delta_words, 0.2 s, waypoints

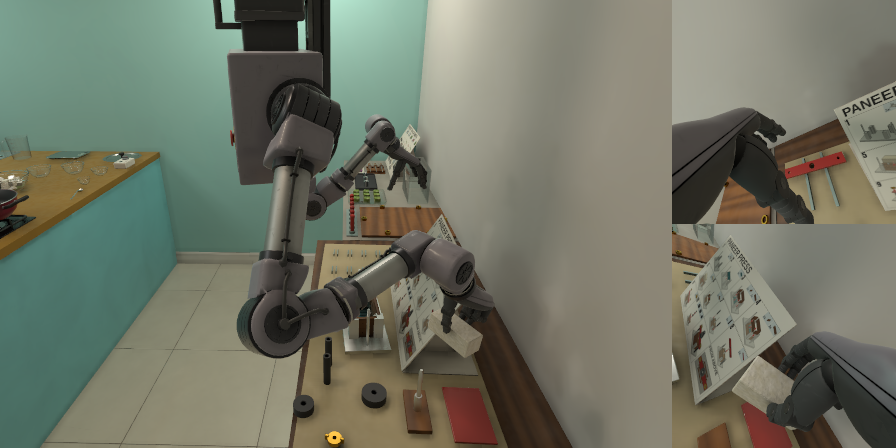R 260 557 713, -8 99 7, 82 2 57, 41, tips 15 19 124, 23 76 125, 5 75 125, -12 43 56, -28 40 51. L 239 452 1303, 0 100 0, -98 0 -22, 96, tips 15 12 123, 26 -105 124, 5 -106 125, -16 -106 122, -40 -102 103. Base. Camera 788, 0 41 91, 100 0 0

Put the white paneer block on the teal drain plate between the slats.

R up 1 close 15t501514497i499493499m500494499r500500500l500500500 L right 0t500500500 B499503499
